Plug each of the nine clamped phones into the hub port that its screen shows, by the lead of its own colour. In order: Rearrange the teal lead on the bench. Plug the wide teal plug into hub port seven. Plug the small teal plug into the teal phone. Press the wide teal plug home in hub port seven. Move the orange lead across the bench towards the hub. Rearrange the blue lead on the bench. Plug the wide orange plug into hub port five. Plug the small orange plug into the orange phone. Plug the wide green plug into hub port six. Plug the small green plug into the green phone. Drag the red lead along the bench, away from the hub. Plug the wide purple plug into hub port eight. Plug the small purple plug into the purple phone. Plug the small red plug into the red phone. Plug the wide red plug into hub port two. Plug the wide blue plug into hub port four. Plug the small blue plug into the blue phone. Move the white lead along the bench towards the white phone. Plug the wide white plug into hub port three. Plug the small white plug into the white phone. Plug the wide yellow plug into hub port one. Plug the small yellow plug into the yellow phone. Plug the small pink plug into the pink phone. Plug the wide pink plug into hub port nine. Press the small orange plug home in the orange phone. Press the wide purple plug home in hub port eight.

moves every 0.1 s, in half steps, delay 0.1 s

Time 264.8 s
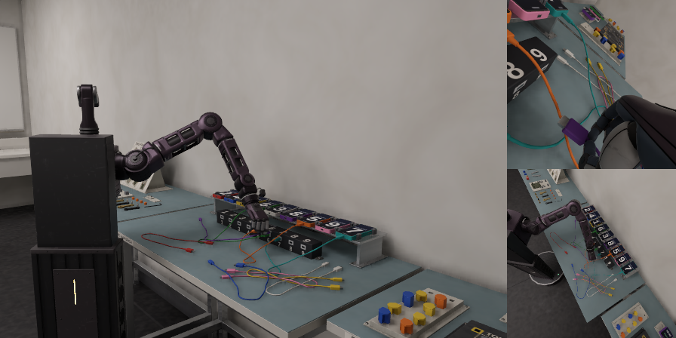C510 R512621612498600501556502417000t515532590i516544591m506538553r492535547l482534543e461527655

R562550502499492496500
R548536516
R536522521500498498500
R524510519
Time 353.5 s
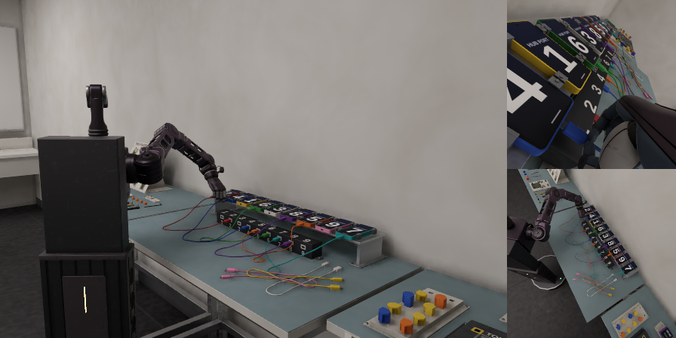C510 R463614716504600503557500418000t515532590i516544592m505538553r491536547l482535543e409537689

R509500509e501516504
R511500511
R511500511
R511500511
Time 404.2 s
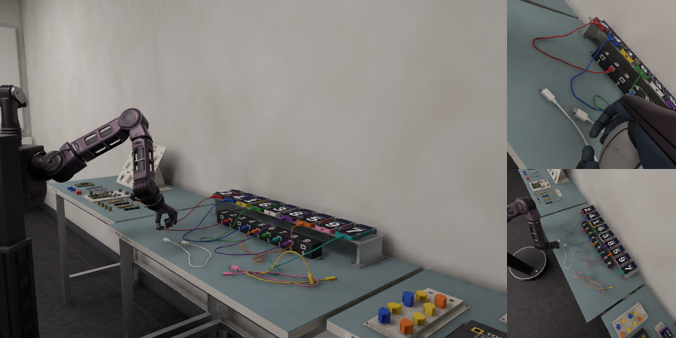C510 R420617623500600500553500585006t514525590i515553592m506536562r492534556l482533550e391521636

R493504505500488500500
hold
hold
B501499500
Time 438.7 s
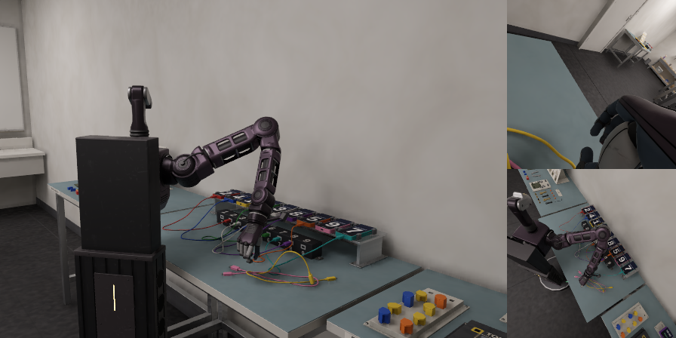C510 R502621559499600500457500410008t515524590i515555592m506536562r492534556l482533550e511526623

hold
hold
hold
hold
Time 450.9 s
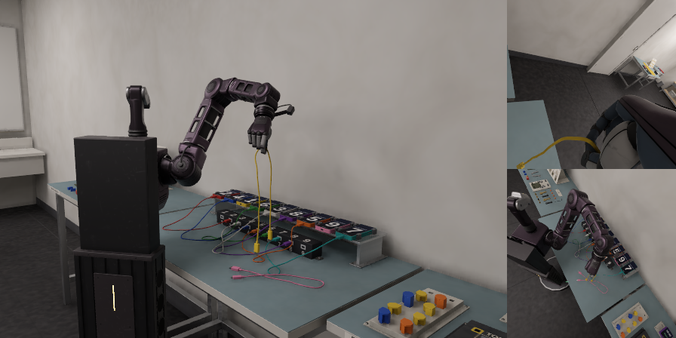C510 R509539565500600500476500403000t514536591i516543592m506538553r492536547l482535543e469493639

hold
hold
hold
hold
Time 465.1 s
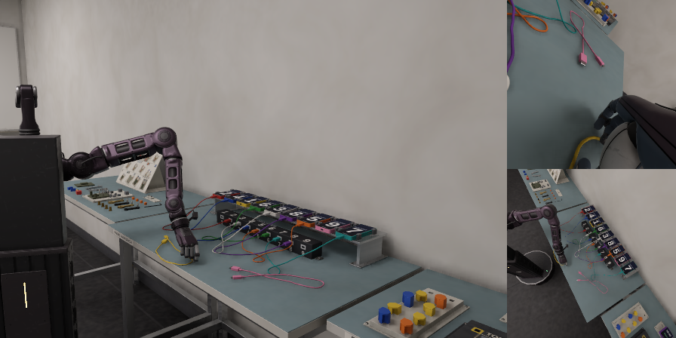C510 R447635599500600500557500418025t513513591i513566592m505536562r492534555l481534549e415536651

R496454501e485468510
R498452502
R499454508500498500500
R497466538500490500500
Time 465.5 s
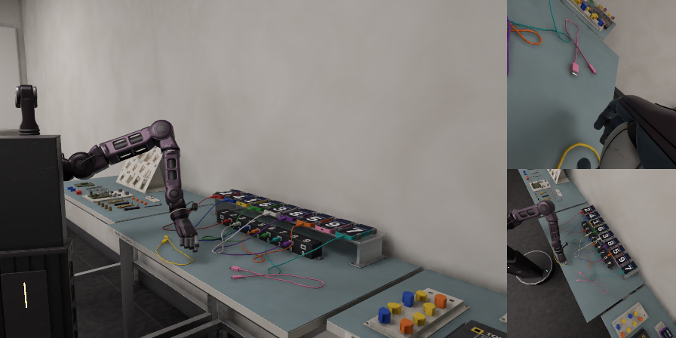C510 R447626599500600500557500418025t513513591i513566592m505536562r492534555l481534549e411528652

R493478574500480500500
R493482604500472500500
R491482620500468500500
R489482624500468500500
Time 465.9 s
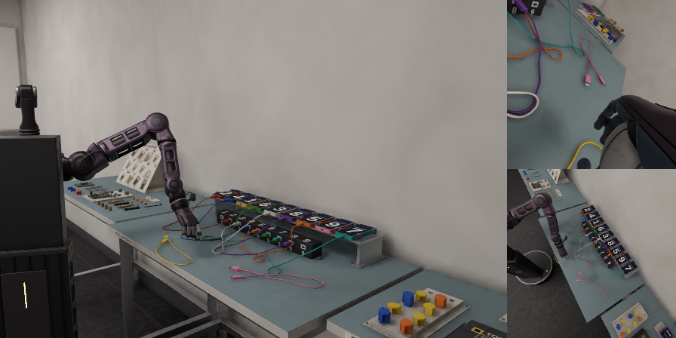C510 R446621616500600500570500428025t513513591i513566592m505536562r492534555l481534549e402523665

R485478623500468500500
R468464611500468500500
R448450596502470500500
R429438584502472500500
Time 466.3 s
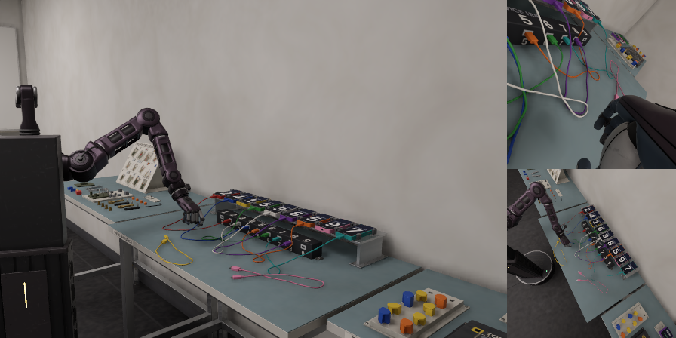C510 R441615641501600499585499447025t513513591i513566592m505536562r492534555l481534549e385516678

R421432573502474502500
R419430569502476502500
R419430569502476500500
R422434563500478500500
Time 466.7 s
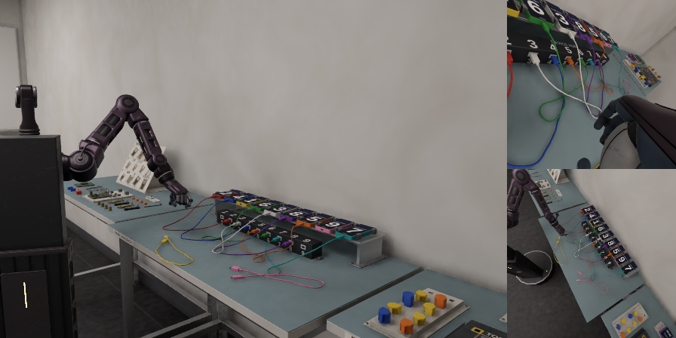C510 R425601657500600500593500464025t513513591i513566592m505536562r492534555l481534549e360503679

R428438558500480500500
R442448549502484502500
R457462535502488502500
R475478519
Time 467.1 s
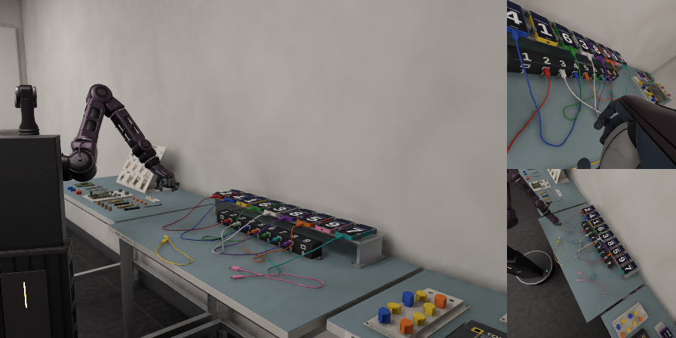C510 R410589669500600500597499477025t513513591i513566592m505536562r492534555l481534549e341496673

R491490507
R498498502500498500500
R500500500500498500500
hold
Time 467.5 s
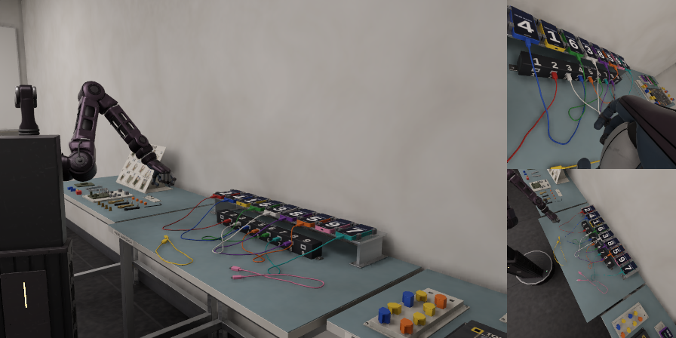C510 R409587671500600500598500480025t513513591i513566592m505536562r492534555l481534549e339495672

R502502498t501505500i501494500l501499501
R525524495500496500500t501508500i501496500
R551552492500490500500t501506499i501494498m500500499r500500499l501500499
R574574489500486500500t501506500i501495500m501500500r500499500l501500500e620544539
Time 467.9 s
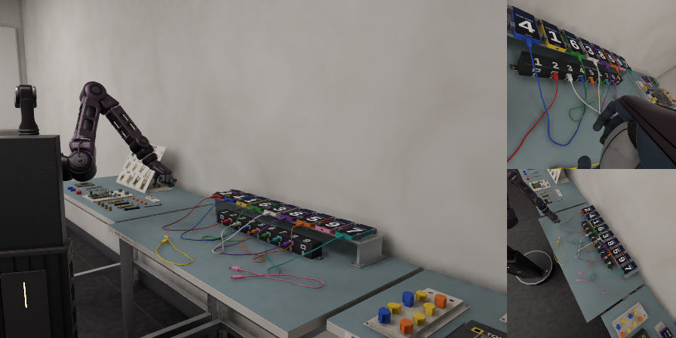C510 R412591670500600500598500482018t514518591i514562592m505536562r492534555l482533550e348498676

R584584486500482500500t500505500i500495500l500500501
R584588474500480498500t500504500i500496501m500500501r500500501l500500501
R571586460502478498500t500500499i500496500
R536564434502476498500t501500500
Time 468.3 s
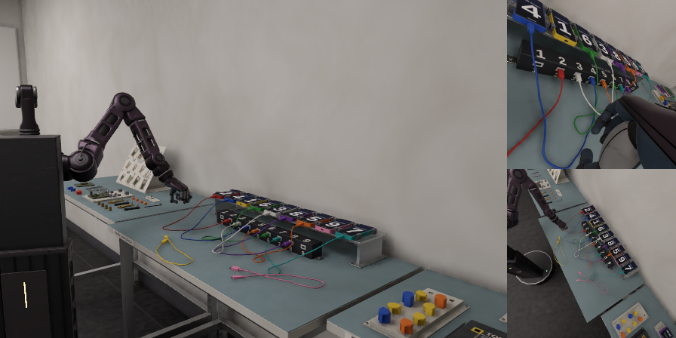C510 R430609666500600499600500495010t514524590i514556591m505536562r492534555l482533550e377511680

R501542413500474498500t500498499e589538465
R480524415500478498500t500506498i501492497m500500498r500500498l500500498
R480516433500484500500t500502499i501497499m500500499r500500499l500500499
R489510462500490500500t500507498i501493497m500500498r500500498l500500498
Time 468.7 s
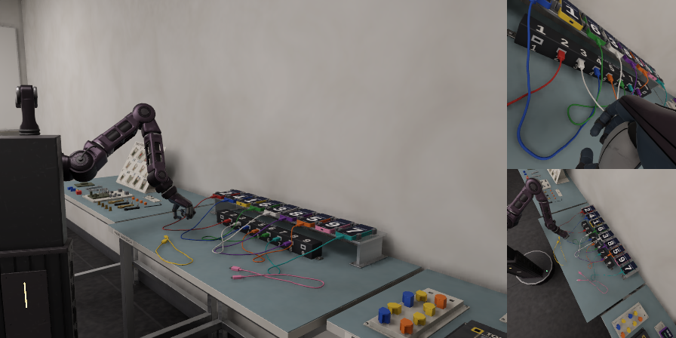C510 R431618650500600500599500512006t514525589i515551590m505536562r492534555l482533549e392518673

Rt500498502i499504502m500500501r500500501l500500501
hold
hold
B501500499
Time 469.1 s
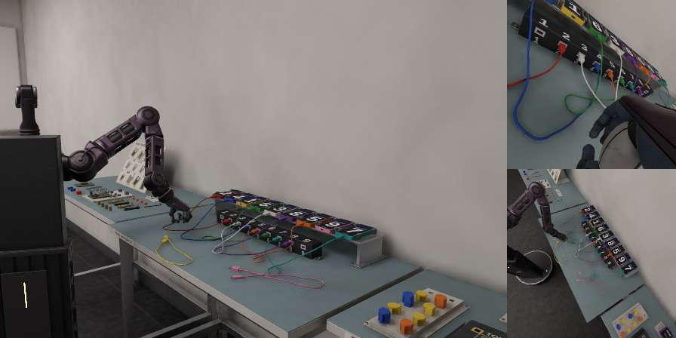C510 R430619647500600500599500515006t514526590i515553591m505536562r492534555l482533550e393519672

Ri500501500 B507503492
B518508478
B531513463
B543517450
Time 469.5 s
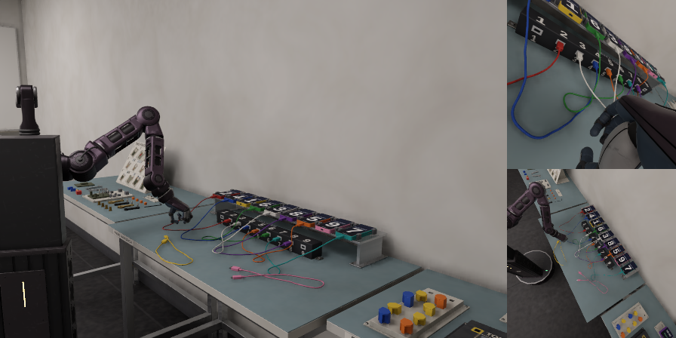C510 R429619645500600500599500511008t514524591i515554592m505536562r492534555l482533550e393519673

B551519441
B556521434
B557522432
B556521432
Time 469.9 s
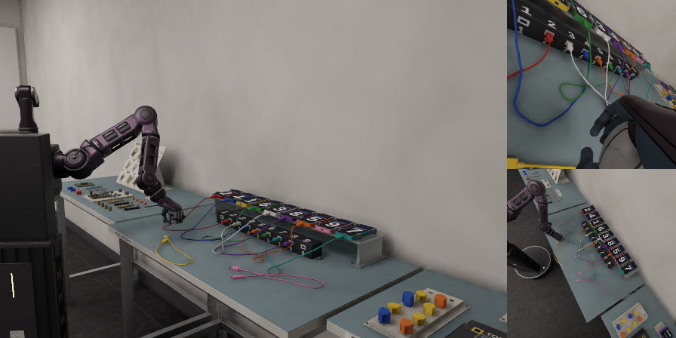C510 R422619643500600500600500493008t514524591i515554592m505536562r492534555l482533550e391519677

B551519439
B544517448
B533513461
B520508476
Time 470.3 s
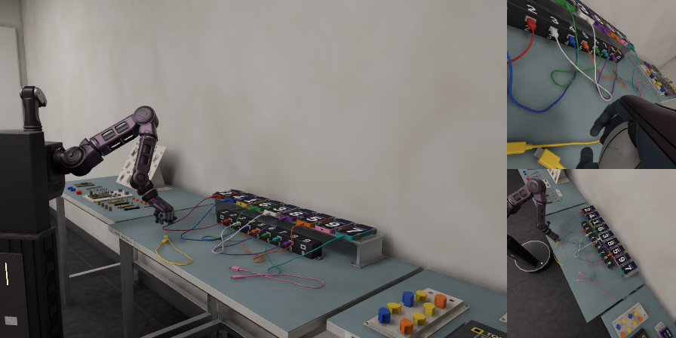C510 R415619642500600500597500475008t514524591i515554592m505536562r492534555l482533550e390519680

B508503490
hold
hold
hold
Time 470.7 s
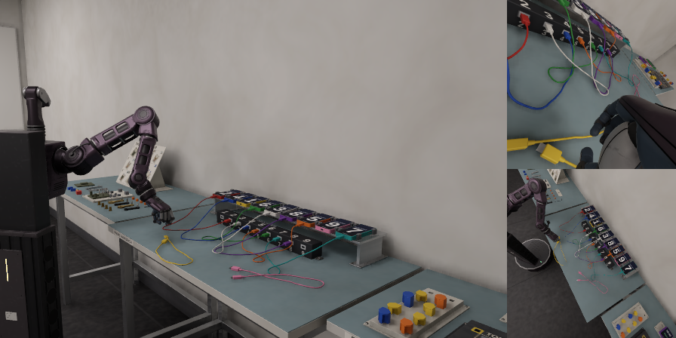C510 R414619641500600500596500473008t514524591i515554592m505536562r492534555l482533550e391519680

hold
hold
hold
hold
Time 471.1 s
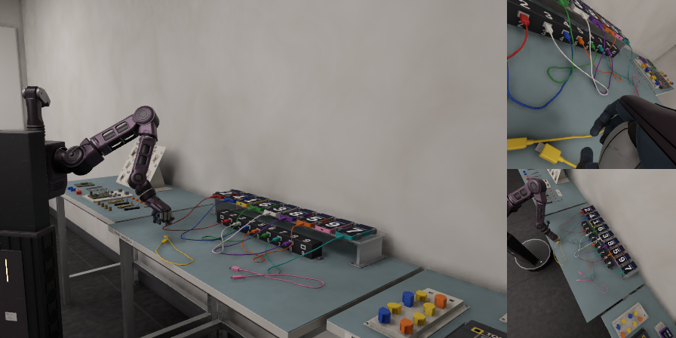C510 R414619642500600500596500473008t514524591i515554592m505536562r492534555l482533550e390519680

R498520498500494500500
R496540498500488500500
R498546498500486500500
R498538498500488500500
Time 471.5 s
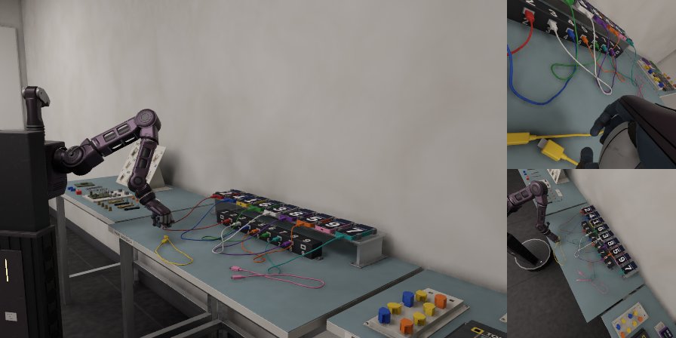C510 R413624641500600500598500478008t514524591i515554592m505536562r492534555l482533550e395526678

R498522498
R496508500
R496500501
hold
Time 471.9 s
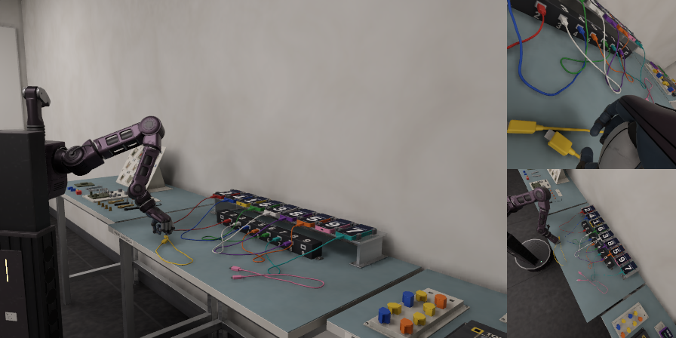C510 R413629641500600500598500482008t514524591i515554592m505536562r492534555l482533550e397529676

R500500502
R500514502
R498528502
R498534502500502500500
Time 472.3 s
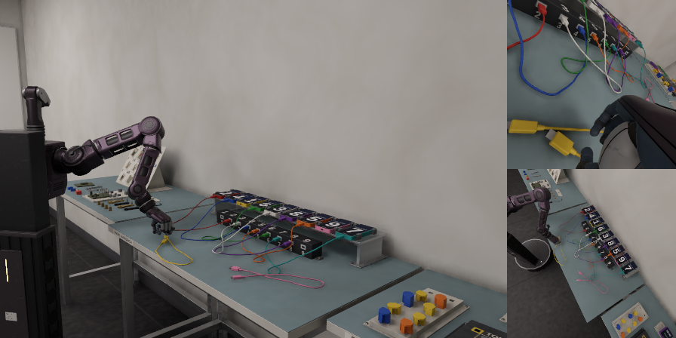C510 R413631641500600500598500482008t514524591i515554592m505536562r492534555l482533550e398531675

R498532502e513526479
R498526500
R498520500
R498512502
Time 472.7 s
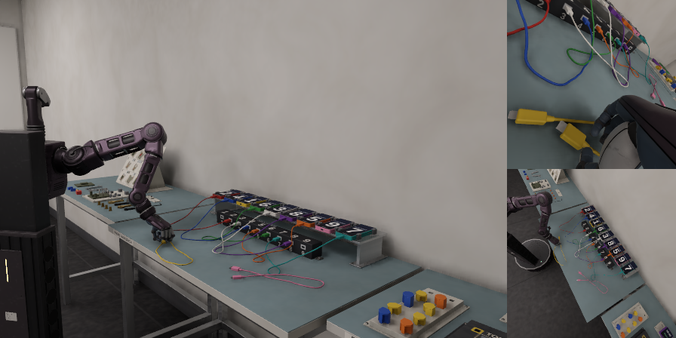C510 R413637641500600500598500481008t514524591i515554592m505536562r492534555l482533550e400536672

hold
hold
R498498500
Rt500505500i500495500
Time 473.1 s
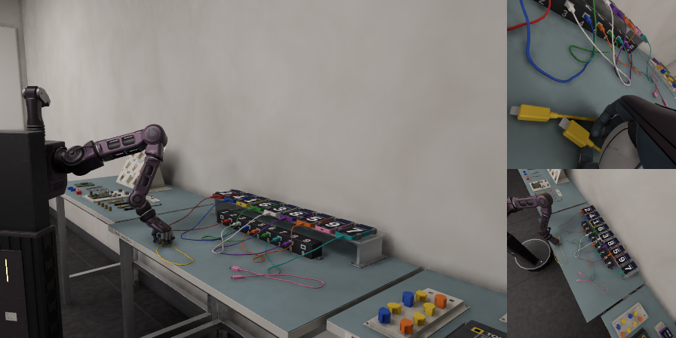C510 R413638641500600500598500481008t514524591i515554592m505536562r492534555l482533550e401536672

hold
hold
Ri500495500
Ri501495500
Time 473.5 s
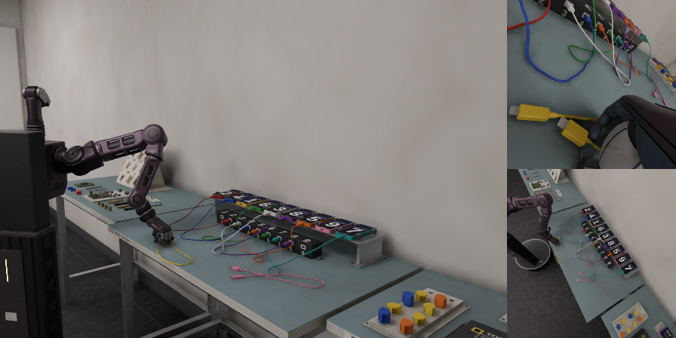C510 R413638641500600500598500481001t514529591i515549592m505536562r492534555l482533550e401536672

R498500502t500502500i501495500
Rt500503500i501495500
Rt500500499i500499499
Rt501506496i501494496m500500499r500500499l500500499
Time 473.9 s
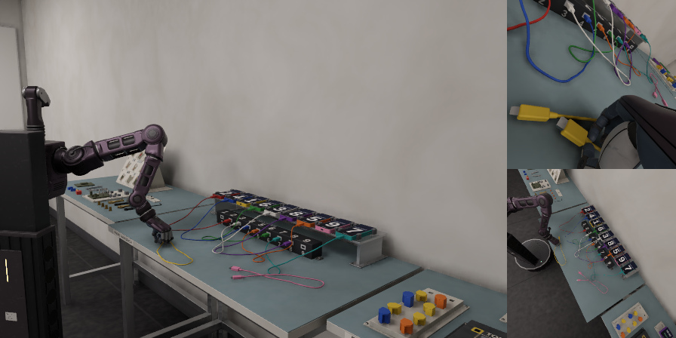C510 R413638641500600500598500481000t514530591i516545592m505536562r492534555l482533550e400536672

Rt502512493i502488492m500500497r500500497l500500498
Rt502516491i503485490l501500498
Rm500500497l501500498
R498502502m500500497r500500498l501501498
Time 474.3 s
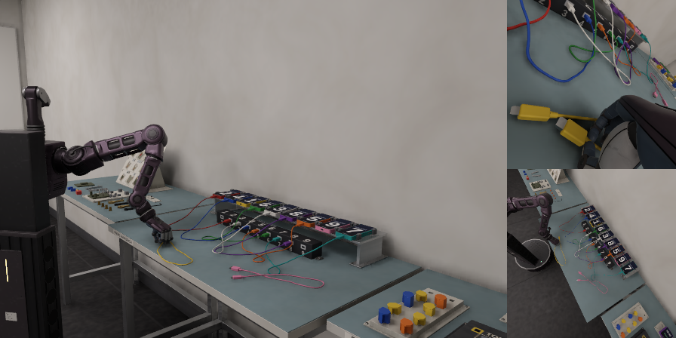C510 R413638641500600500598500481000t515531590i516544591m505536559r492534553l482533548e401536672

Rr500500498
R500498502m500500497r500500498l500500498
R500488502r500500498l500500498
R498478500
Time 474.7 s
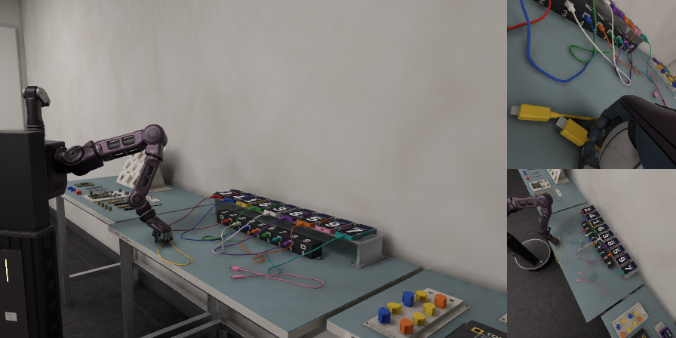C510 R414637641500600500598500481000t515531590i516544591m505536556r492534550l482534546e400536672

R498468500m500500498r500500498l500500498
R498464502
R498466502
R498472500m500501499r500501499l500501499
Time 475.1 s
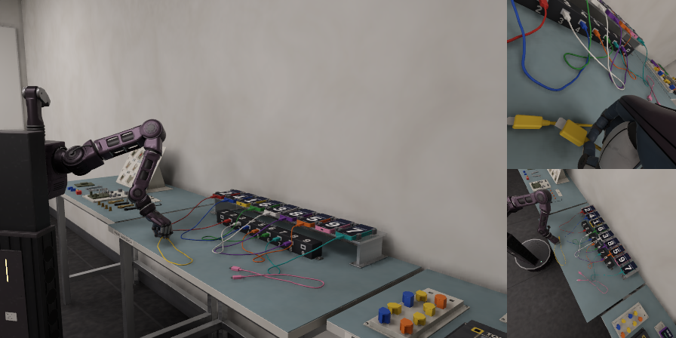C510 R413631641500600500598500481000t515531590i516544591m505536554r492534549l482534544e398530676

R498484500
hold
hold
Rr499501499
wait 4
